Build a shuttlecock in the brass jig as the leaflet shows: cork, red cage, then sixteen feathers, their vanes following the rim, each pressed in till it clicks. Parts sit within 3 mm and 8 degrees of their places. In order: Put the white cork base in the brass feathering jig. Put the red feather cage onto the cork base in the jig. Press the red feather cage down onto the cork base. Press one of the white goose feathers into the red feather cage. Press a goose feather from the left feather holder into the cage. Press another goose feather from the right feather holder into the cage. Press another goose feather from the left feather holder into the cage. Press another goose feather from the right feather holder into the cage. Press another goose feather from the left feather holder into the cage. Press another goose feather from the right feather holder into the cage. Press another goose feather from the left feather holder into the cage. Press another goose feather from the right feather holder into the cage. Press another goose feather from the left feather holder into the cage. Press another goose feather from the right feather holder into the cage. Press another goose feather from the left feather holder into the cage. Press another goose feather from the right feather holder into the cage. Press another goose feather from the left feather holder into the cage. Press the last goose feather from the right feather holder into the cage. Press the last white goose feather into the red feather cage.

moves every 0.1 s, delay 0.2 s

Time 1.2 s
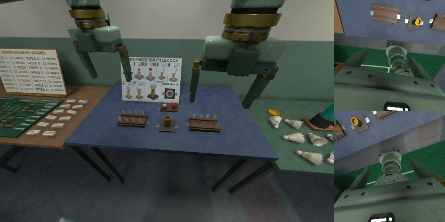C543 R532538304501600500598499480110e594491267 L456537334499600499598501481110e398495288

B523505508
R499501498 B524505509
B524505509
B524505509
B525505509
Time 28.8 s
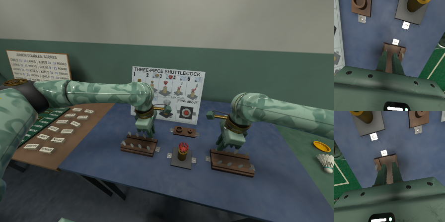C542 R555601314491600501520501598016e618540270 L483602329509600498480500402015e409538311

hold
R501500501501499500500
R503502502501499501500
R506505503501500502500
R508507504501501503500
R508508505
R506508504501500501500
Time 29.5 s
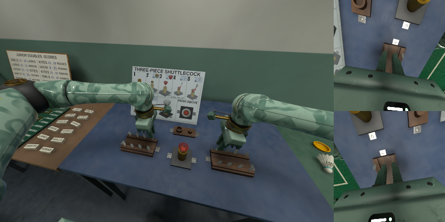C542 R557603315489599502519500598016e619542268 L483602328509600498480500402015e409538311

R502508501
R500506500500500501500
R500504500
hold
hold
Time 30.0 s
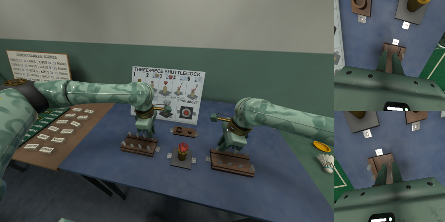C542 R559607316487599503520500598016e620544267 L483602328509600498480500402015e409538311

R500500499500500500484
hold
hold
hold
hold
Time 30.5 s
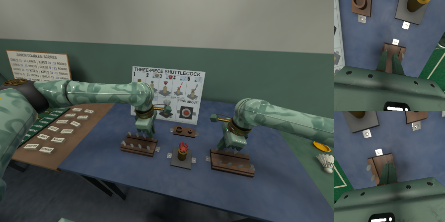C542 R559607316487599503520500598000e620544267 L483602329509600498480500402015e409538311

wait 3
R500498500
R500495500
R500490500500502500500
R500486499500506501500
R499481499499511502500
R498478498498515504500
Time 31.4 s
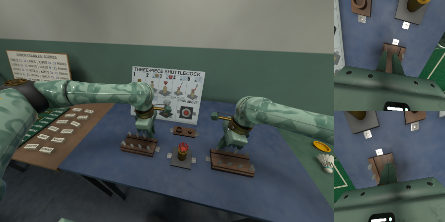C542 R559604316486599503523500597000e620542267 L483602328509600498480500402015e409538311

R496477497497517504500
R494477497497518504500
R492477497497518504500
R490478496497518505500
R489480495497518505500
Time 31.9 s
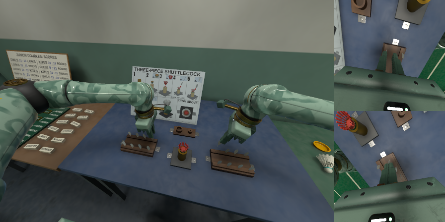C542 R556592315480598504552507585000e622535265 L483602328509600498480500402015e409538311

R487481495497518505500
R485482495497518504500
R483483494496518504500
R482485494497519505500
R481487494497519505500
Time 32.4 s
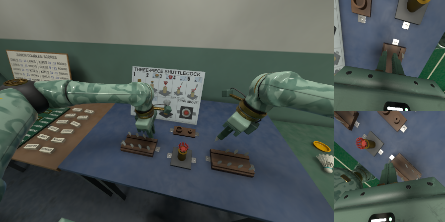C542 R549582313474596506576516563000e621529266 L483602328509600498480500402015e409538311

R479489494497518505500
R478492494497518504500
R478496494497518504500
R477500494497518505500
R478504496497517505500
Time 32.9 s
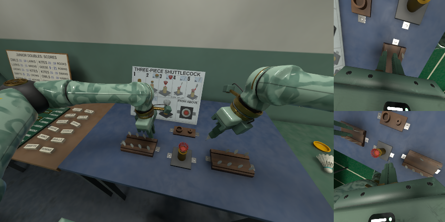C542 R538577310469595511591526532000e618524268 L483602328509600498480500402015e409538311

R479509497498516504500
R483513498499512503500
R486515499499507502500
R491513500
R495510500
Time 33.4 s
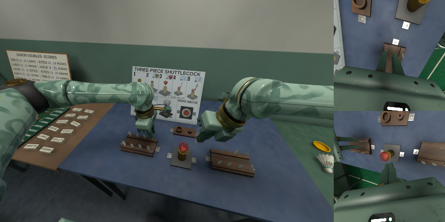C542 R528582309467593515594532508000e613524273 L483602329509600498480500402015e409538311

R498505500
R499503499
hold
hold
hold
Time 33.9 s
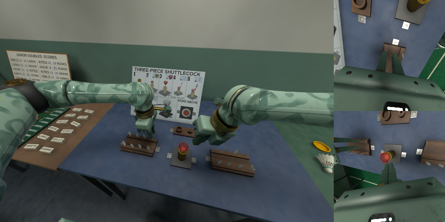C542 R527586309466593515594533508000e612526275 L483602329509600498480500402015e409538311

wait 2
R500500500 L499501501
R499500501501500501500 L498502503
R499501501 L496505505500500499500
R499502500500500502500 L495507506500500498500
R499503500 L495509505499500498500
R498503500 L497509504
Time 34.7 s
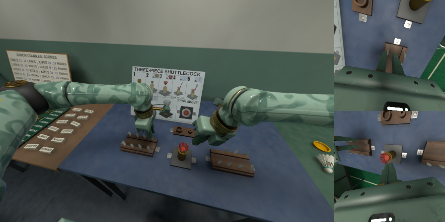C542 R526586309465592516594534508000e613527274 L482604330510599498480500402015e408539311

R498505500 L498507502
R497506500 L499505500500500500484
R498506500500501500500 L500503499
R498505500
hold
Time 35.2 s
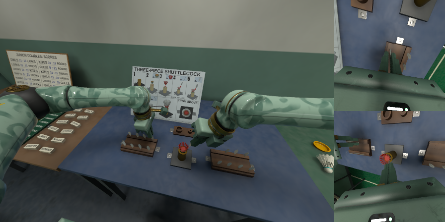C542 R525589309464592516593535508000e612529275 L481608332511599497480499402000e407542310

hold
hold
R500501500500500500510 L500499500
R500500500500500500509 L500496500
R501498500 L501490500500501500500
R502495499 L503482500500503501500
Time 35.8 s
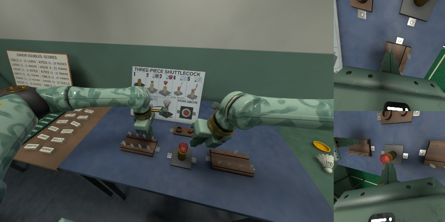C542 R525590309464592516593535507010e612529275 L481608331511599497480499402000e407541310

R503493499500498500500 L509473499498506503500
R506492499501496500508 L516467498496509505500
R511492500504492499500 L526464496494512506500
R515492500506487499500 L534463494494513507500
R518494501506484499500 L541467493494513507500
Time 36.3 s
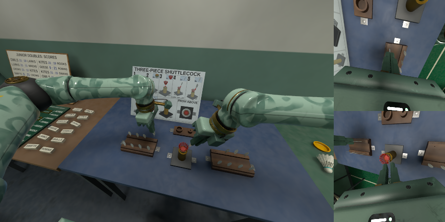C542 R527587309464592516593535512016e614528273 L486595331505600492470494405000e417532314

R519497501506483499500 L544471491494513507500
R520500502507482499500 L547477489494513507500
R520502502507482499500 L548482487494513506500
R519503502507483499500 L546491484494513506500
R519505501507483499500 L541500482495512506500
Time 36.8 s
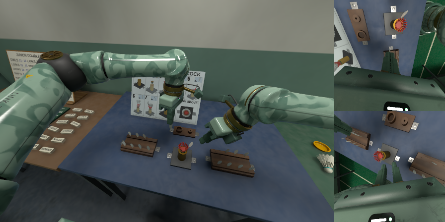C542 R537585310461591515585529543016e622533265 L509579327489598481450478416000e449521317

R518506502508482499500 L528509482496510504500
R518507502508482499500 L515515484497507503500
R517507502507482499500 L503516489
R517508502507483499500 L498512494
R517510502507483499500 L497508497
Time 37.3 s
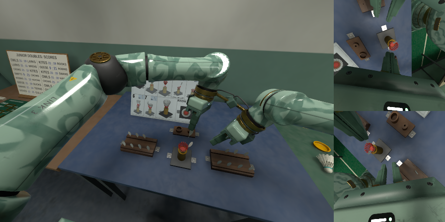C542 R547588312458589514567520572016e627538258 L524582319477594476439467428000e467525313

R517511502507482499500 L498505498
R516511501508482499500
R515512501508483499500
R515513500507484499500
R514513500506485499500 L500500500
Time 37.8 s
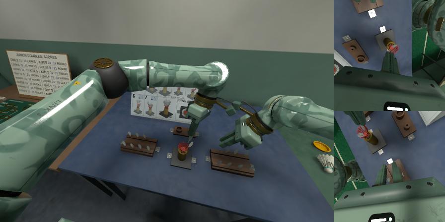C542 R556594313455588512540508591016e630544252 L524586318477594476439467428000e466526314

R511512500505489499500
R507510500503493499500
R504505499
hold
R500500499
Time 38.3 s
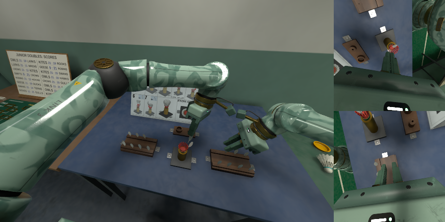C542 R562600313454588510520500598016e631547250 L524586318478594476439467428000e466526314

hold
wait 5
L499499498
hold
hold
hold
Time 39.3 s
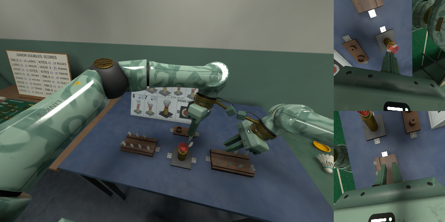C542 R562600313454588510521500598016e631547250 L523586317477594476439467428000e466526314

R502501501
R504502502501499501500 L499500500499499501500
R506504503501499502500 L499501499498498501500
R508506504501500503500 L499502499
R507507504501500503500 L498503499499499500500
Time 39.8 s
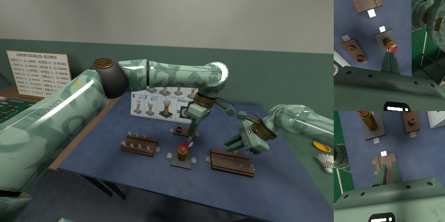C542 R564602314453588510520500598016e631548249 L523586318477594474440466428000e466526314

R505508502501500502500 L498504499
R503507501 L497505498
R501506500500500501500 L497506498500501500500
R500504500 L498506498
L499504498500501499500
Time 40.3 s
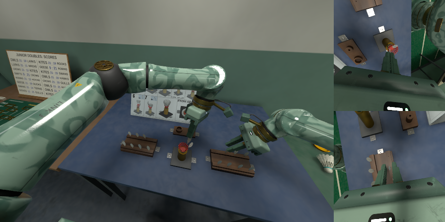C542 R566606315450586511520499598016e631550247 L522589317477594473440465428000e465528315

L499502498
hold
L499502499
R500500499500500500484
hold
hold
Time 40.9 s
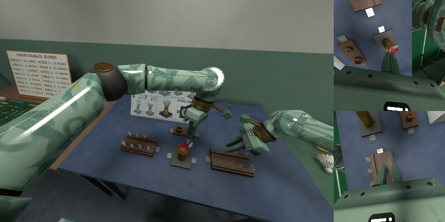C542 R566606315449586511520500598015e631550248 L522589317478594474439465428000e464529315

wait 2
R499499500
R499498500
R499494500
R500490500
R500489500
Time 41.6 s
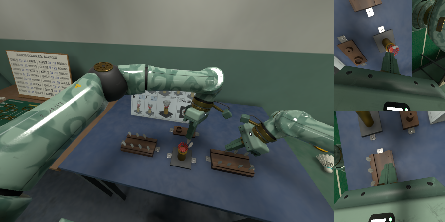C542 R566606315449586510520500598000e631550248 L522589317478594474439465428000e464529315

R499490500
R499493500
R500496500
R500498499
hold
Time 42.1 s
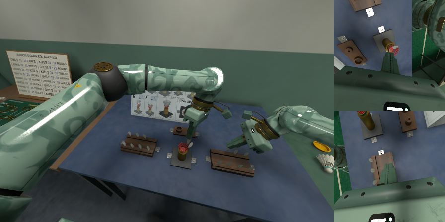C542 R566601315449586510520500598000e631548248 L522589317478594474439465428000e464529315

hold
hold
R499495500500502500500 L499501499500500500510
R499490500499505501500 L499501499500500500509
R497481501497509502500 L500499499
R493473501496513504500 L500495500
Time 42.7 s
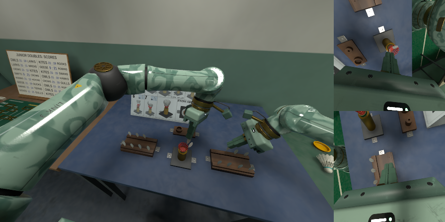C542 R566600315449585511522500598000e632547247 L522590317478594474439465428010e464529315

R488469501495515505500 L499493502
R484469501495517505500 L495491503501498499506
R479472501495517505500 L485491506503495498500
R475474501495517505500e498486507 L473493510505492496500
R471478501494518505500 L461498512506489495500
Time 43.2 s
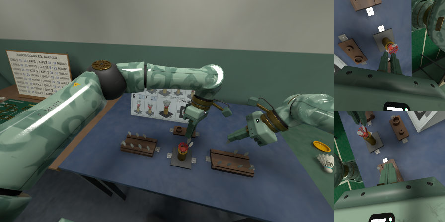C542 R560586316447583519546510588000e632542247 L521587318479594474440467427016e460526316

R470481501494518505500 L454503513507486494500
R468485500495518506500 L451509513508485493500
R468489499495518506500 L450514513508485493500
R467495498495517505500 L451518512507485494500
R467500498495517505500 L452520511507485494500
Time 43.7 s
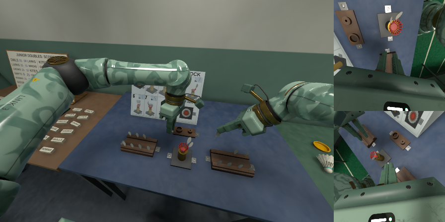C542 R545576316447580528570523567000e629536255 L499589324494599484456483412016e428528317

R469506498496515504500 L457522510507486494500
R474512498497511504500 L465522508506488495500
R482514498498507503500 L476517505504493497500
R489515498 L486512503502496499500
R493513498 L494506501
